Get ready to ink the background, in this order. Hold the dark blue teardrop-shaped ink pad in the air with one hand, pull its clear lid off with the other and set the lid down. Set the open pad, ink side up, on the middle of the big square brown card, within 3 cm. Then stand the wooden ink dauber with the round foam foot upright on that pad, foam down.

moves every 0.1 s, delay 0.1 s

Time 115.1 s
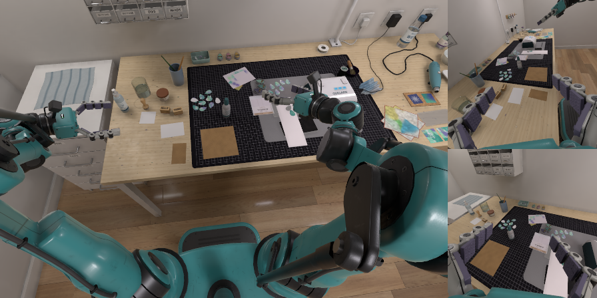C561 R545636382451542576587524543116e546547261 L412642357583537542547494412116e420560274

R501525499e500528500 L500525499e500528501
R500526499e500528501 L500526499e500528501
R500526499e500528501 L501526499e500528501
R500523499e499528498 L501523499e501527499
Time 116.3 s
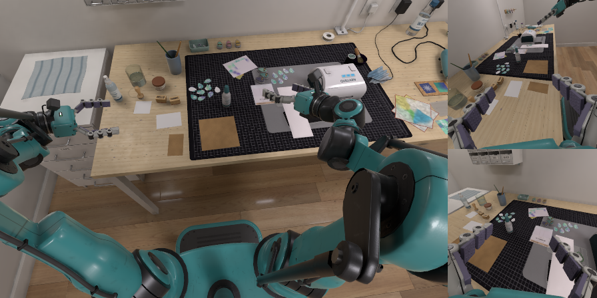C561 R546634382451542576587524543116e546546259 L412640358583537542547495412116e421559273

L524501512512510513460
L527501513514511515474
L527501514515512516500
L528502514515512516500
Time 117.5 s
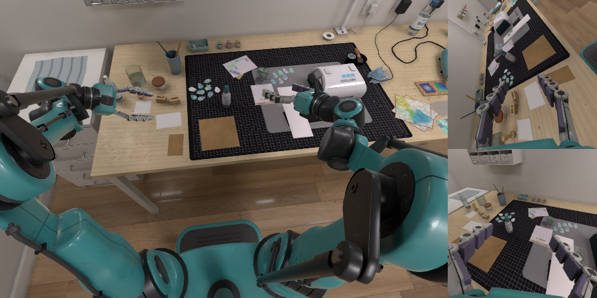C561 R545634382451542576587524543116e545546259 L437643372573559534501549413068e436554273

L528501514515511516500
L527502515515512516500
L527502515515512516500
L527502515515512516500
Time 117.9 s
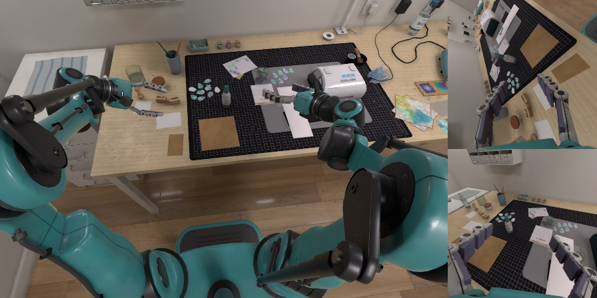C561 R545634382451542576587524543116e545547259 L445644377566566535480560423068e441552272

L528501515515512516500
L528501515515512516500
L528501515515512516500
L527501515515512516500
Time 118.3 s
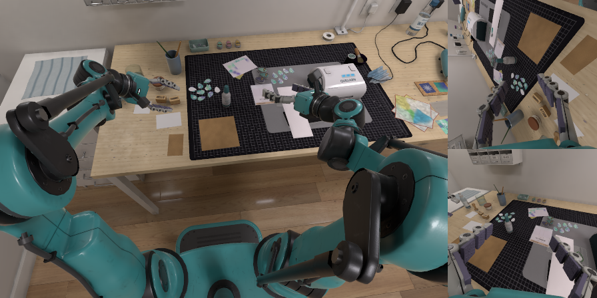C561 R545634382451542576587524543116e545547259 L454645382559572537458566438068e445551270

L527501515515512516500
L527501515515512516500
L527501515516512516500
L527501515516512516500
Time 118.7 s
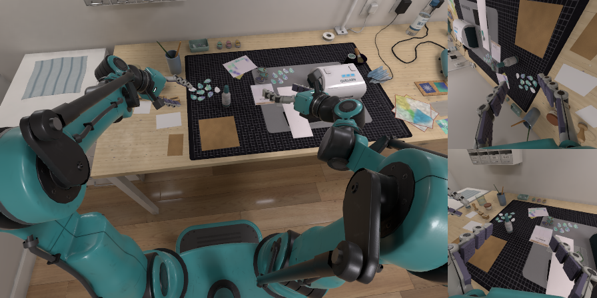C561 R545634382451542576587524543116e545547259 L463646387551575542439566456068e449551270

L527501515515512516500
L527500515515512516500
L527500515515512516500
L528500515515512516500
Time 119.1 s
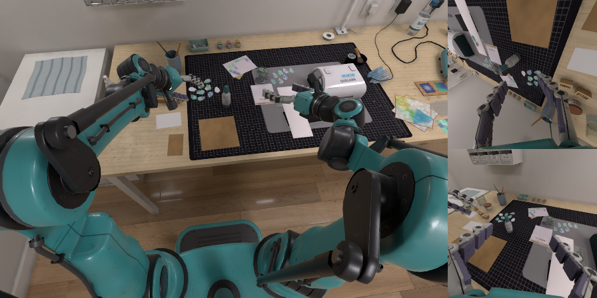C561 R545634382451542576587524543116e545546259 L472647392543576548423559476068e452551270

L528501515515512516500
L529501516515512516500
L530501517515512515500
L532501518515512515500
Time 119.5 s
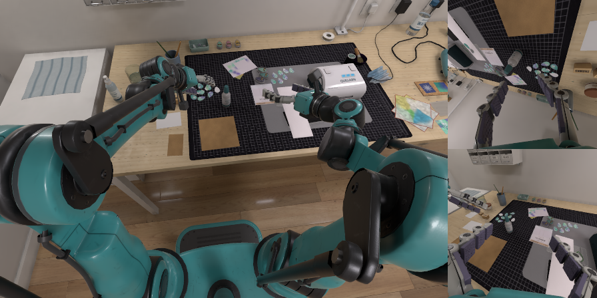C561 R545634382451542576587524543116e545546259 L481648398536575555411546496068e455551271

L535501519515512515500
L539501521516512516500
L543502524516512516500
L550502527515512515500
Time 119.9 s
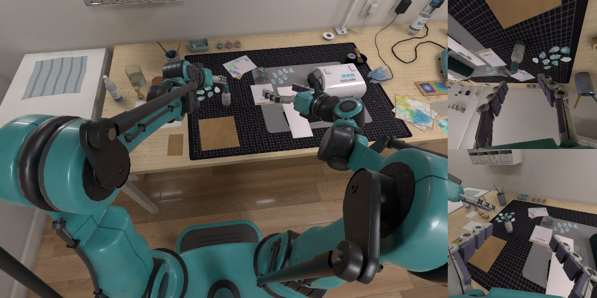C561 R545634382451542576587524543116e545547259 L491649404531571563405529514068e459553275

L556503531514512514500
L561503534512511511500
L564504535509509508500
L565504536507507506500
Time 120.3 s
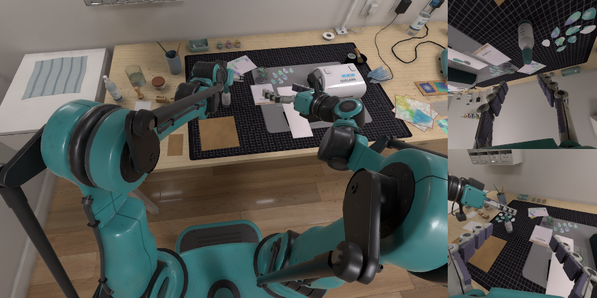C561 R545634382451542576587524543116e545546259 L508650414529566570405510530068e466557283

L563507536506506505500
L554517534505504503500
L542527532504503502500
L527529525
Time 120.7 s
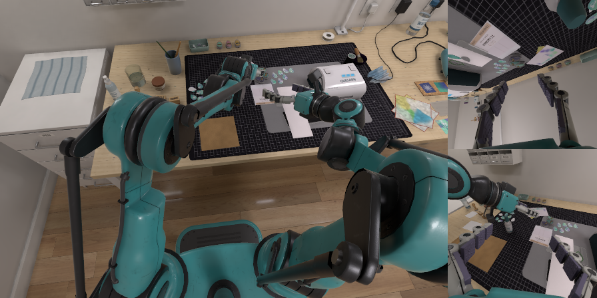C561 R545634382451542576587524543116e545546259 L528653426530563572407501537068e475566294

L514525518
L506516509
L502509504
hold
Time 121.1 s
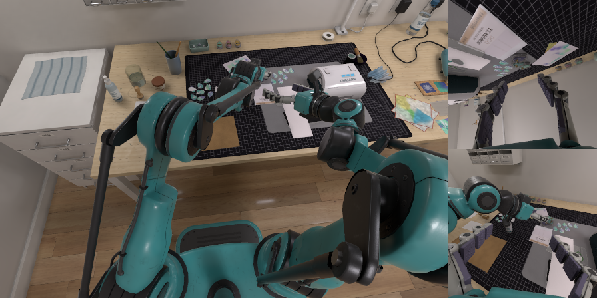C561 R545634382451542576587524543116e545546259 L536662433530562573408500538068e480575302

hold
R499498499 L499499500
hold
hold
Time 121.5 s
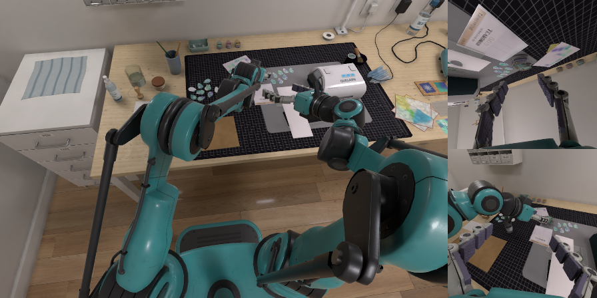C561 R545634382451542576587524543116e545546259 L536663434530562573408500538068e480576303

hold
hold
L499496498
hold
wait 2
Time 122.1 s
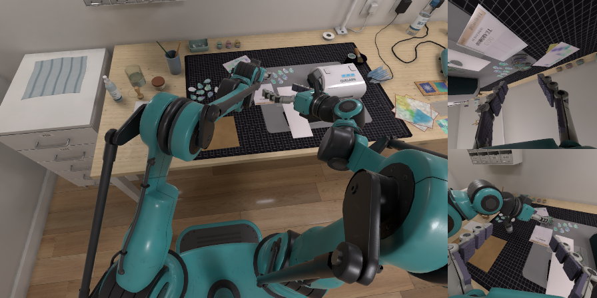C561 R545634382451542576587524543116e545546259 L536663434530562573408500538068e480576303

L499498499
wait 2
L501509504
L503521509
L505533514500501500500
L506539516
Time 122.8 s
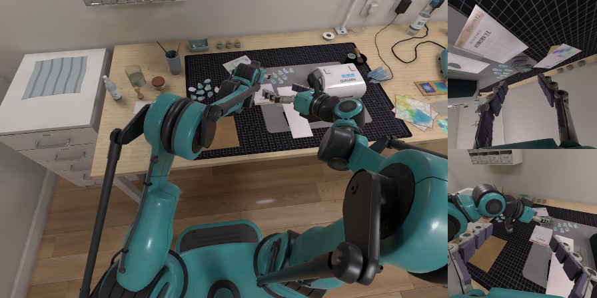C561 R545634382451542576587524543116e545546259 L536667436530562573408500538068e481578304

L507539518
L507535519
L507526518
L506518515
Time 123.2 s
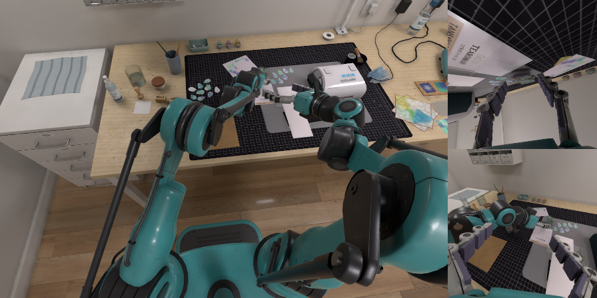C561 R545634382451542576587524543116e545546259 L539679442531562573408500539068e483589311

L504511510
L502506506
hold
hold
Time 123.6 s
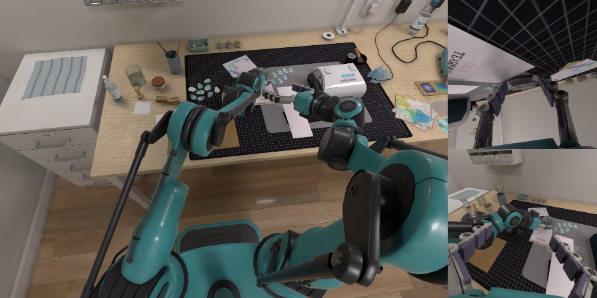C561 R545634382451542576587524543116e545546259 L540684445531562572408500539068e485595315

L500499500
hold
hold
R503499503500500500460 L500499500500500500475
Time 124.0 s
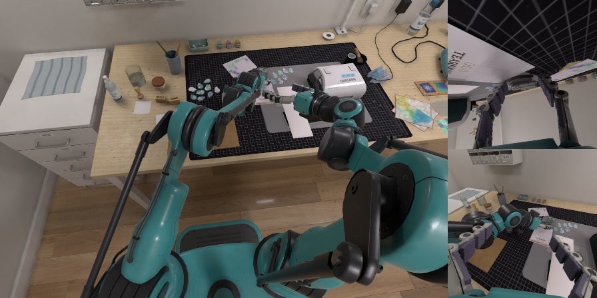C561 R545634382451542576587524543116e545546259 L540684446531562572408500539068e485596315

R506499508499499499460
R511499514498499498460
R515500519498498498460
R518500523497498498473
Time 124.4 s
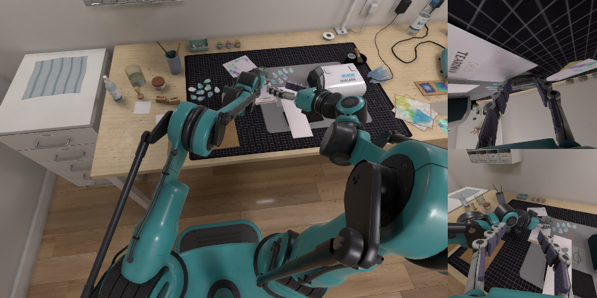C561 R547635385450544575587524543069e546547261 L541684446532562572408501540049e485596315

R521501527497498497500 L498498500
R522500528496498497500 L498488498501500501500
R523501529496497497500 L498476495502501503500
R523500529496497496500 L501469492504505507500
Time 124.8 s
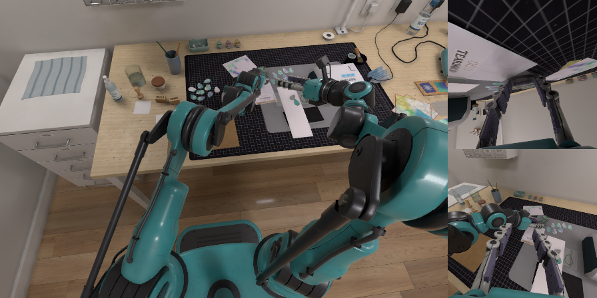C561 R554635393450548572586523545048e550548269 L540682445531562572408500539049e485595315

R523500528496497496500 L504469490506509511500
R522500529496497496500 L506475491508512514500
R522501530495497496500 L507480492509514515500
R521501530495497496500 L507483492509515516500
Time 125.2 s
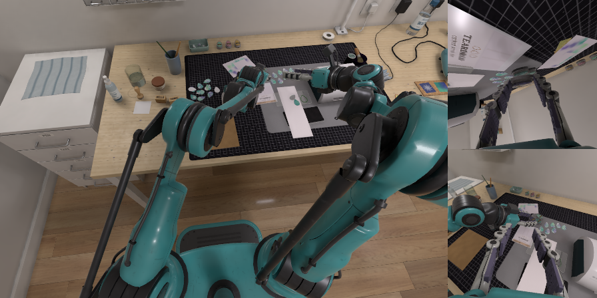C561 R562636403449553568585522547048e554551277 L542674443531561573413486548049e484589311

R521501530495497495500 L508484492509515516500
R521500529495496495500 L508485492509514517500
R521501530495496495500 L509485492509514516500
R517504530495497496500 L511484492510514516500
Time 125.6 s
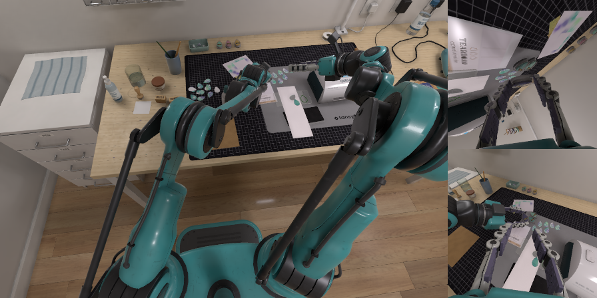C561 R569637413449560562584521549048e558554286 L544669440532559574426466559049e485586309

R512507529496497496500 L512483492510515516500
R503510526497498497500 L513482493510515517500
R496512521 L514481493509514517500
R492512516 L517480494509514517500
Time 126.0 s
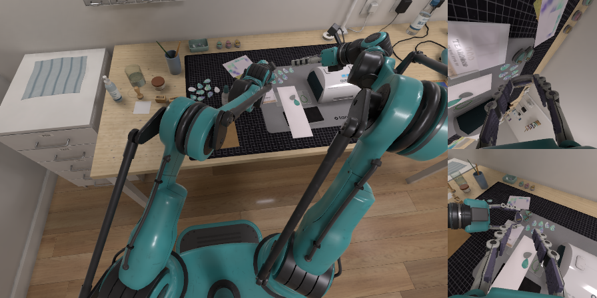C561 R572640422449564557583520551048e562560295 L548665438533558575445448565049e485583306

R491510512 L520478494509514516500
R492507508 L521478495509514515500
R493505506 L520479496508513514500
R495503503 L516483496507510511500
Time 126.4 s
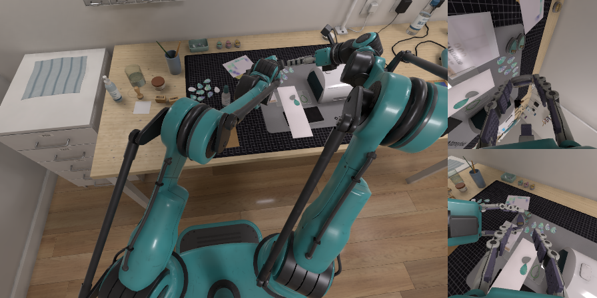C561 R570644426450565557583520551048e563563300 L555658437534557575466433566049e487581304

R497501502 L511487497505507508500
R498500501 L506491498
L503494499502502502500
R498499500 L501496499501501501500
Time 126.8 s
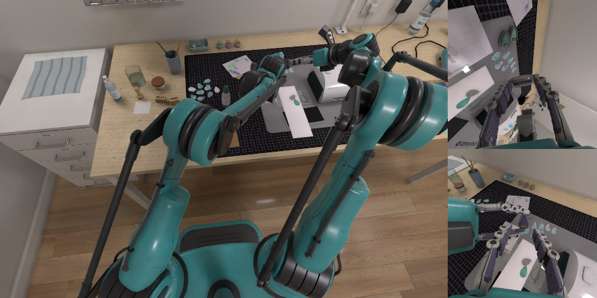C561 R569645427450565557584520551048e562563301 L558655436535556575477427565049e488581303

hold
hold
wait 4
R499496498
hold
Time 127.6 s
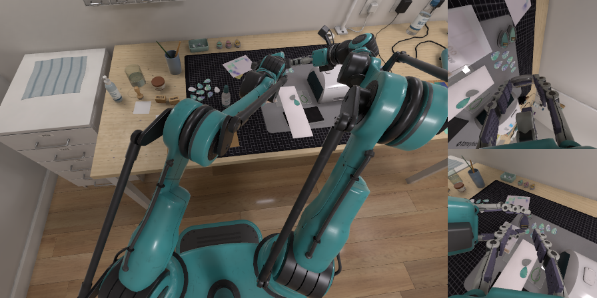C561 R569645428450565557584520551048e562563301 L559655436535556575478427564049e488580302

R499496498
R499497498
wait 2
R497503504502497497500
R494509511504494495500
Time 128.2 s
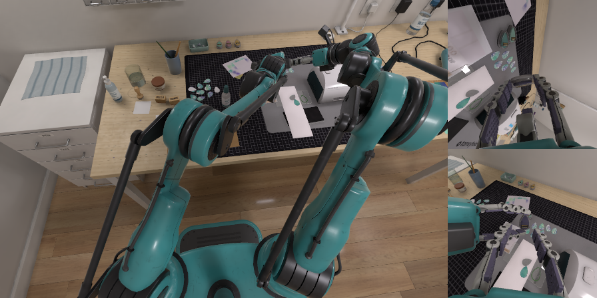C561 R569645427450565557584520551048e562563301 L559655436535556575478427564049e488581302

R490516517505493493500
R487519520505493494500
R486518518
R487515514
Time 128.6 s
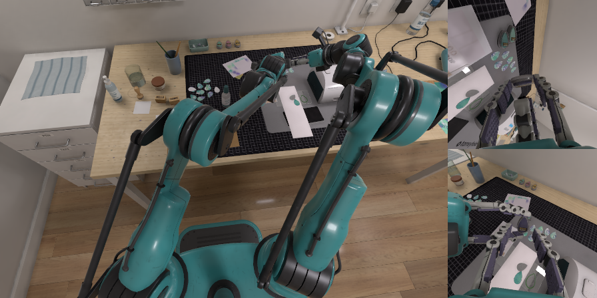C561 R566649432450565557581512557048e562566305 L559655436535556575478427565049e488581302

R491509509
R494505505501500499500
hold
hold
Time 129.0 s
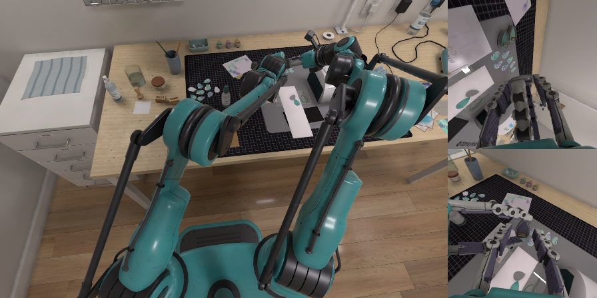C561 R563653436450565557580510559048e562569309 L559655436535556575478427564049e488580302

hold
hold
R499498499500500500460
R499498499500500500460
R499498499500500500460
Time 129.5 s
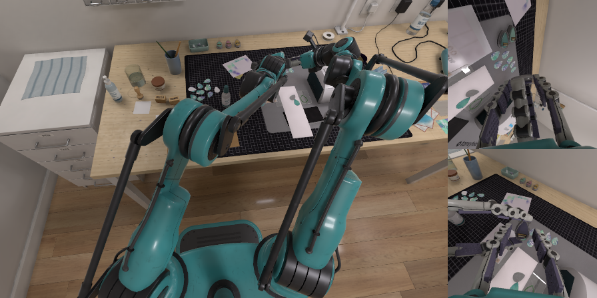C561 R563654436450565557580510559048e562570309 L559655436535556575478427564049e488580302

R499498499500500500460
R499498499500500500490
R499498499500500500490
R499498499500500500490
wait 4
L500498499500500500510
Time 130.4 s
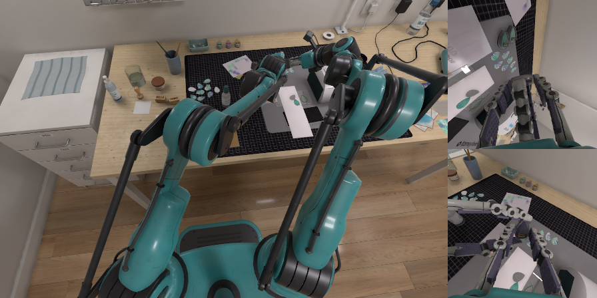C561 R563654436450565557580510559031e562570309 L559655436535556575478427565049e488580302

L500498499500500500508
hold
hold
L500499500
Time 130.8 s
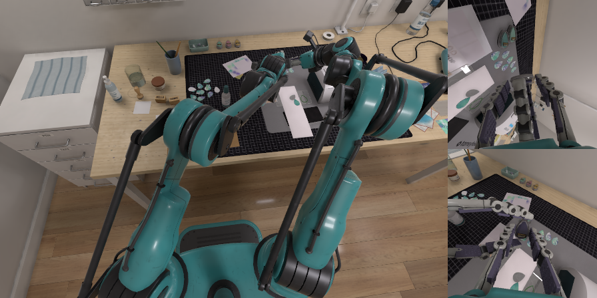C561 R563654436450565557580510559031e562570309 L559655436535556575478427565057e488581302

L502500501
L503500502
hold
hold
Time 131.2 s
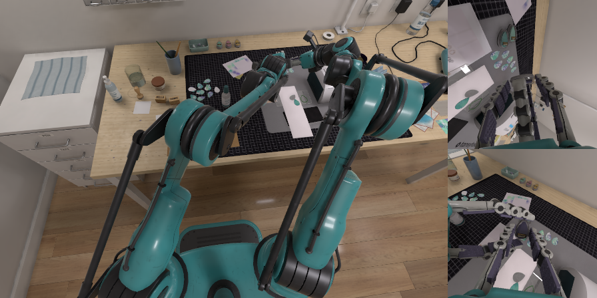C561 R563654436450565557580510559031e562570309 L560655437535556575478427565057e489581303

hold
hold
L499498499500500500486
hold
hold
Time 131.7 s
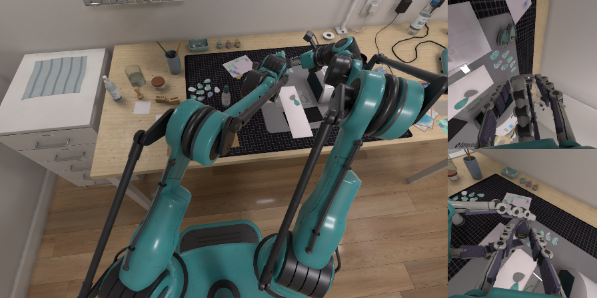C561 R563654436450565557580510559031e562570309 L560655437535556575478427565053e489582303

hold
hold
L499498499500500500494
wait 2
R500496498
R503493495
R505490492
R507487490
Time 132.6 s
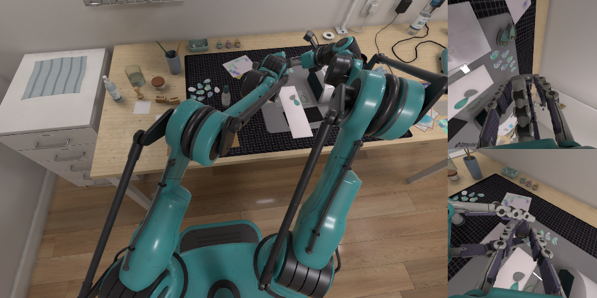C561 R563654436450565557580510559031e562569309 L560655437535556575478427565049e489582303

R509484487
R512481485
R512480484
R512482485
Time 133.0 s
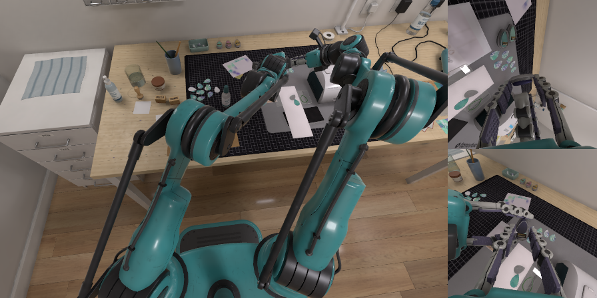C561 R566649432450565557580510559031e563567306 L560655437535556575478427565049e489582303

R508486488
R505491492
hold
R501496498
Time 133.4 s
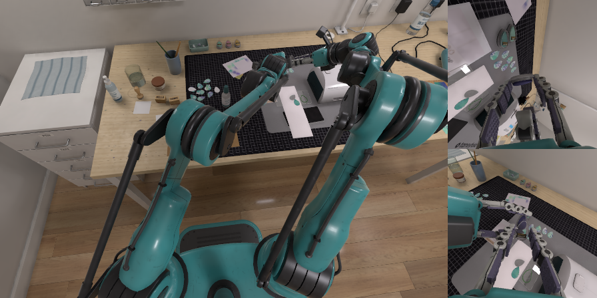C561 R569645429450565557580510559031e563564302 L560655437535556575478427565049e489582303

hold
hold
hold
R497502494497500497500 L490498489498500497500
R494507489494500495500 L479497479495500494500
